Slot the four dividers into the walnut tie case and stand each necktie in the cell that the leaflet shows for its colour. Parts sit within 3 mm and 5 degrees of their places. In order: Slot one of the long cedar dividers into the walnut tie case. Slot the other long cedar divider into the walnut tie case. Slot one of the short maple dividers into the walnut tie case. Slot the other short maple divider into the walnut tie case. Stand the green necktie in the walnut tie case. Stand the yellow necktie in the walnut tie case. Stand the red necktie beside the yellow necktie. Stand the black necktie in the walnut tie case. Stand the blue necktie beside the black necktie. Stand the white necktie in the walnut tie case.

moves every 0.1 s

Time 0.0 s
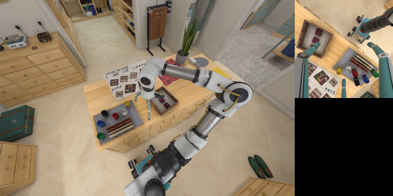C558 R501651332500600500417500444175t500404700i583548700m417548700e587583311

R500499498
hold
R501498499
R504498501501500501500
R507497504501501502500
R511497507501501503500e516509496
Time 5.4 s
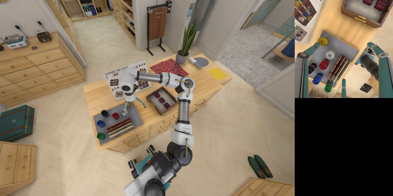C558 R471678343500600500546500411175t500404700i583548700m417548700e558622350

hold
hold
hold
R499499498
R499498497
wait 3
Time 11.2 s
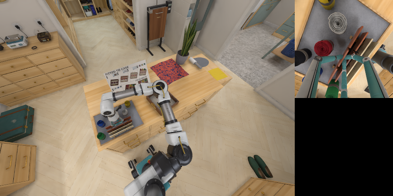C558 R437710321500600500546500411000t500491698i505503698m497503699e520631351

R511459505500504500500
R520463511500508500500
R533471519500512500500
R544477526500517500500
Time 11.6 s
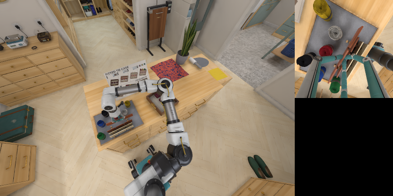C558 R443699325499600500538500408000t500491698i505503698m497503699e527626352

R555484532500521500500e565497505
R562489536500523500500e573501503
R565494538500524501500e576504499
R567497539500525501500
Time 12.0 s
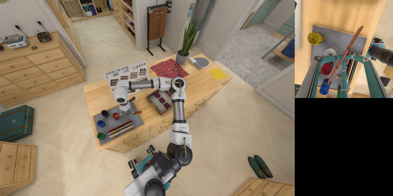C558 R459696335499600500519500402000t500491698i505503698m497503699e547625353

R567498539500525500500
R567499539500526500500
R567499539500526500500
R567499539500526500500
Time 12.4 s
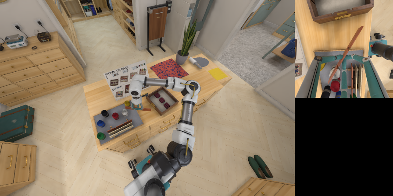C558 R481696349497600500488500401000t500491698i505503698m497503699e569629350

R567498539500525500500
R567498539500525500500e560515475
R567499539501525500500
R567499539501525500500
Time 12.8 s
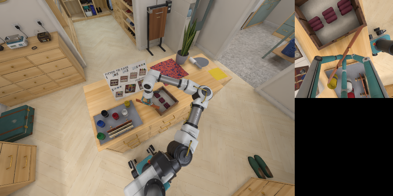C558 R502696362497600501462499407000t500491698i505503698m497503699e588634343

R567499539501525500500
R567499539501526500500
R567500539501526500500
R566501538501525500500
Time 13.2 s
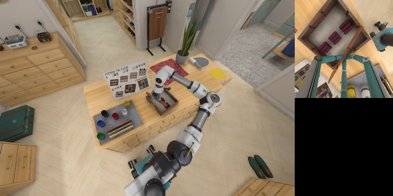C558 R522696375496600502439499421000t500491698i505503698m497503699e601640335

R563503536501524500500
R557504533501521500500
R545505526501517500500
R532505518501512499500
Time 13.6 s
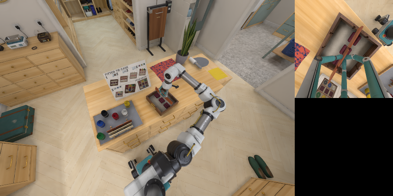C558 R539698385496600503423499436000t500491698i505503698m497503699e609645328

R519505510501508499500
R510504505
hold
hold
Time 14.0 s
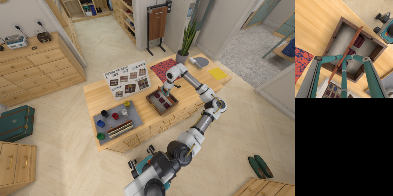C558 R542700387497600504420500440000t500491698i505503698m497503699e610646327

hold
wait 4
R498503498500501499500
R497507498501501498500
R497510498
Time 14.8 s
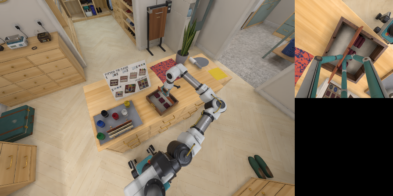C558 R542701387498600504419501441000t500491698i505503698m497503699e610646327

R498510498
R500509498
R501508497
R501506498499500500500
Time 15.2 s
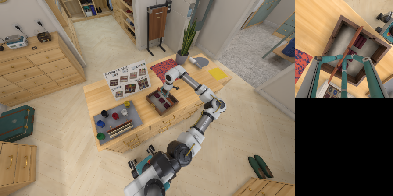C558 R542704387499600505419502441000t500491698i505503698m497503699e610646327

R500505498499500499500
R499504499498500498500
R498505499497500498500
R499507500497500498500
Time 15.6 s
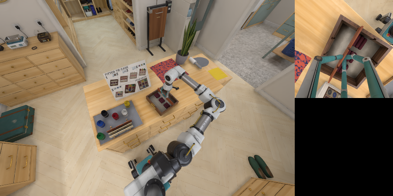C558 R542706387500600503419502441000t500491698i505503698m497503699e609646328

R499510500
R499514500
R499517499499500499500
R500518498
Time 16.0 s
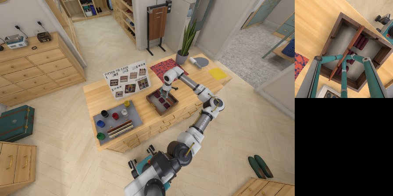C558 R542710388501600501419502441000t500491698i504503698m496503699e608646329

R500518497
R500514498
R500509498
hold
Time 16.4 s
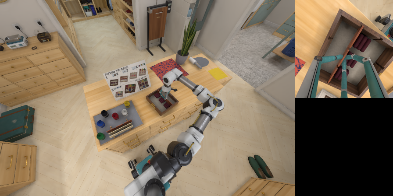C558 R542715387502600500419502441000t500491698i504503698m497503699e608647329

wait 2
Rt500511496i486491494m514491494
R500498499t500504499i495497498m505497498
Rt500499500i501500500m499500500
Rt500499500i501501500m499501500
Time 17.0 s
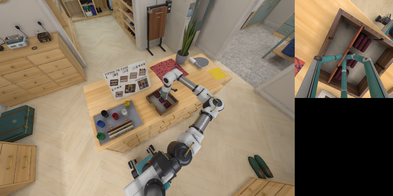C558 R542715388502600500419502441003t500488699i506504699m496504699e608647329

R499498498t500499500i501501500m498501500
R499497498t500498500i502501500m498501500
R499490498t500496500i504502500m496502500
R499483498i504503500m496503500
R496478496500499500500t500500499i504502500m496503500
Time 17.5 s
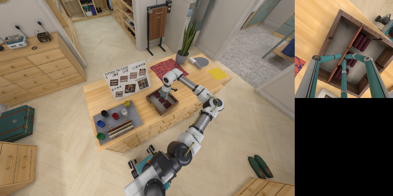C558 R542714387502600501419502441010t500485699i509505699m493505699e608647329

R492477493500497500500t500501500i503502500m496502500
R480481485500492500500i502501501m496501501
R467485476500487500500i502501501
R454490467500482500500t500499500
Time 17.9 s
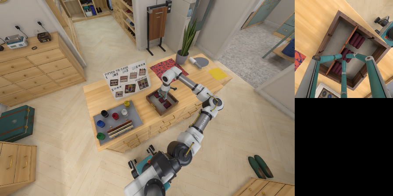C558 R537708384502600501423502436017t500485699i513508699m487508700e606646330

R445493461500479500500
R441496458500477500500
R439497456500476501500
R438498455499476501500
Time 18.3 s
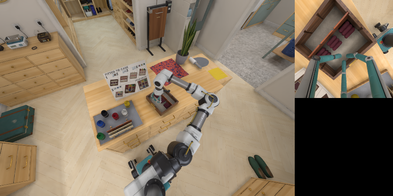C558 R520706373502600502440502420018t500484699i513508700m487508700e600644336

R438498455499476501500
R438499455499476500500
R438499455499476501500
R438498455499476501500
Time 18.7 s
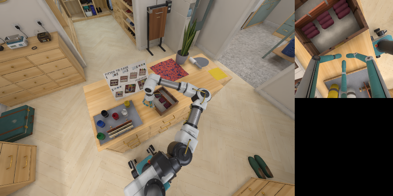C558 R502706359501600501462502408018t500484699i513508700m487508700e587641344

R438499455499475501500
R439499455499475500500
R438499455500475501500
R438499455500476501500
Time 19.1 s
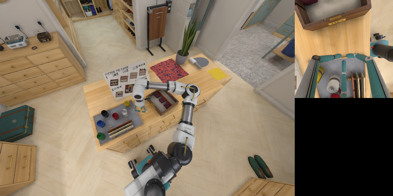C558 R483706346501600501487501401018t500484699i513508700m487508700e570639351

R438499455500476501500
R438499456499476500500e436460504
R438500456499476500500
R439500456500476501500
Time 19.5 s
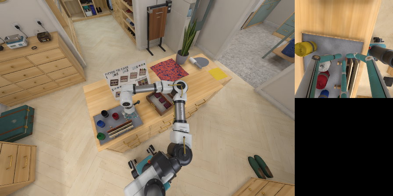C558 R464706333501600500513500401018t500484699i513508700m487508700e549631353

R440501456500476501500
R444503460499478501500
R450505464499480500500
R461505471500485501500
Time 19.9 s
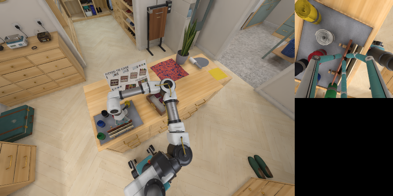C558 R449707322501600500534500406018t500484699i513508700m487508700e529628352

R472505479500489501500
R484505487500493501500
R491504493
R496503496
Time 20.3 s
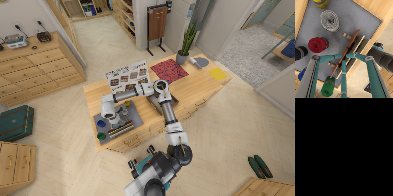C558 R440709316500600500546500411018t500484699i513508700m487508700e521629351

hold
hold
hold
hold
R500503498e501499500
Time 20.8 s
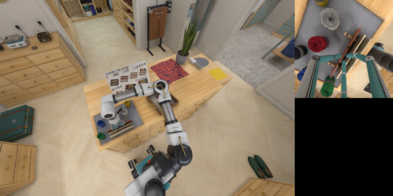C558 R440709316500600500546500411018t500484699i513508700m487508700e521630351

R499506498
R499510497
R499512498t500501501i498498500m503498500
R500512498t500504501i496497500m505497500
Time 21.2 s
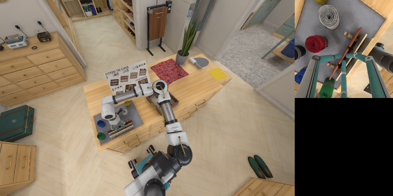C558 R440713315500600500546500411015t500485700i512507700m489507700e520630351

R500510499t500504500i495497500
R500508499t500506500i495497500m505497500
Rt500506500i495497500m505497500
R500503499t500500499i499500500m505497500
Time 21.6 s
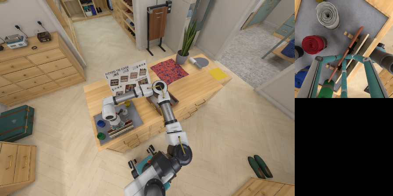C558 R440715315500600500546500411005t500490700i507505700m494505700e520631352

Rt500504498i496497498m504497498
Rt500511496i489492495m510492495
Rt500517494i482489491m517489490
Rt500518493i480488490m520487489
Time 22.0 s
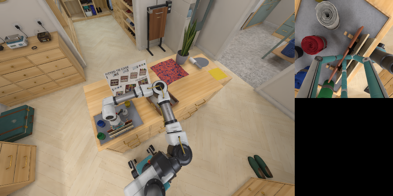C558 R440716315500600500546500411001t500491699i505504699m496504699e520632352

hold
R499498498t500516494m518487491
R500491498
R500482498
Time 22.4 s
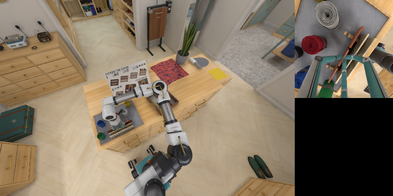C558 R440715315500600500546500411001t500491699i505504699m496504699e520632351

R501471499
R503463501500501500500
R508462505500504500500
R517465510500507500500
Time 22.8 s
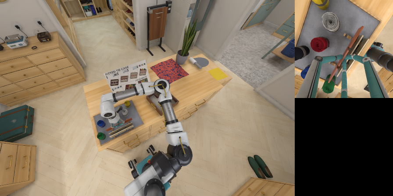C558 R441705316500600500544500410001t500491699i505504699m496504699e522627351

R528472517500512500500
R538477524500517500500
R546482531500521501500
R552486534500523501500e567499503
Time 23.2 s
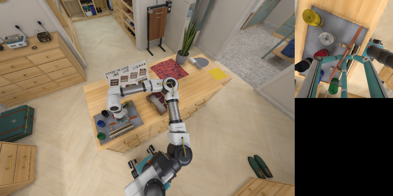C558 R452698324499600500528500404001t500491699i505504699m496504699e535625352

R555490536500525501500e570501500
R557493536500525500500
R557496537500526500500
R557498537500526500500
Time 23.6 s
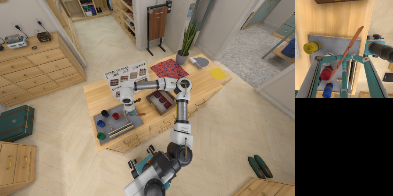C558 R469696336498600500502500400001t500491699i505504699m496504699e555625352

R557499537500526500500
R557498537500526500500
R557499537500525500500
R557499537500525500500e558514480
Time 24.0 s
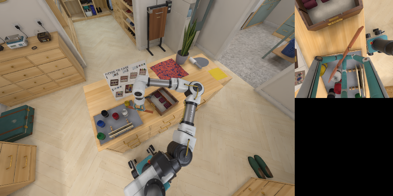C558 R486696348497600500475499403001t500491699i505504699m496504699e574630348

R557499537501525500500
R557499537501526500500
R557499536501526500500
R557500536501526500500
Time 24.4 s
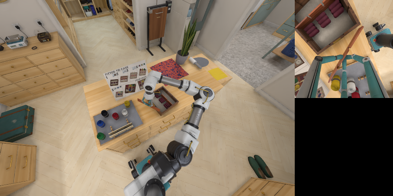C558 R503696360496600501449499414001t500491699i505504699m496504699e590634341

R557501537501526500500
R556501536501525500500
R552503534501524500500
R546504529501521500500t500517494m518488491
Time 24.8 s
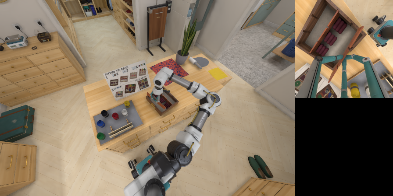C558 R520697371496600503429499430001t500491699i505504699m496504699e601640335

R536505523501516500500
R525505516501511500500
R515504509501507500500
R508503504
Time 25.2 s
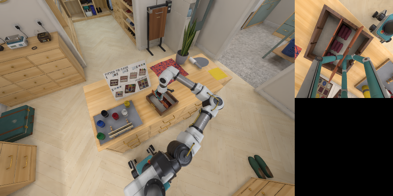C558 R528699377496600504420499440001t500492699i505504699m496504699e606643331

hold
hold
hold
R499499499
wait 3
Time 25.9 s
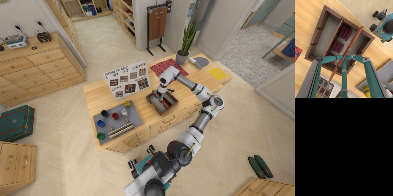C558 R528700377497600504420500440001t500492699i505504699m496504699e607644330

R499503499501501499500
R499507499
R499510499502501499500
R500510499
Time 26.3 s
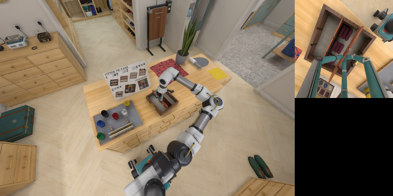C558 R528702377497600505419501441001t500492699i505504699m496504699e607644330

R501509498
R501508497
R500506498499500499500
R500505498
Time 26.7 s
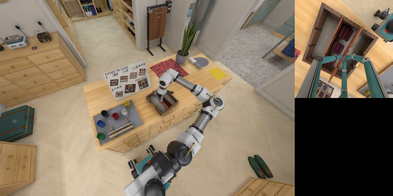C558 R529705377498600506419502441001t500492699i505504699m496504699e607645330

R499504499498500498500
R499505500497500498500
R498507500497500498500
R498510500497500498500
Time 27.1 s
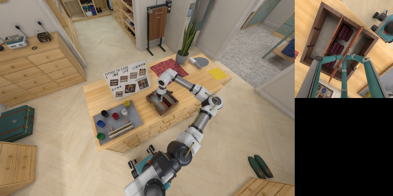C558 R529707377500600503419502441001t500492699i504504699m496504699e606644331

R499514500e498499503
R499517500
R499518499
R499517499
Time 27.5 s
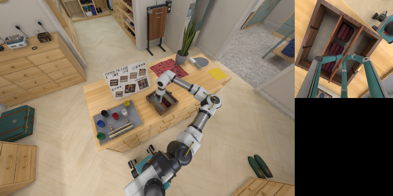C558 R528713378501600501419501441001t500492699i505504699m496504699e604645333

R499513499
R500508499
hold
R500501498
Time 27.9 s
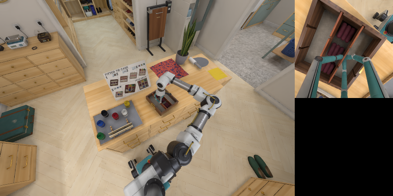C558 R528716378501600501419501441001t500492699i504504699m496504699e604645333

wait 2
Rt500509497i490494496m509494496
R500498499t500501500i500500501m500500501
Rt500499500i501500500m499500500
Rt500498500i501500500m499500500
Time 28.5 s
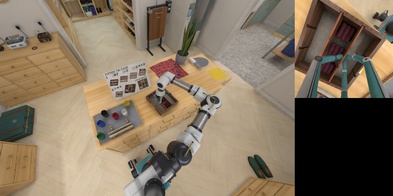C558 R528716378501600501419501441004t500490699i506506700m495506700e605645333

Rt500498499i502500499m499500499
R499497498t500497499i502501499m498501499
R500490498t500494500i507503499m492503499
R499482498t500495501i506502500m493502500
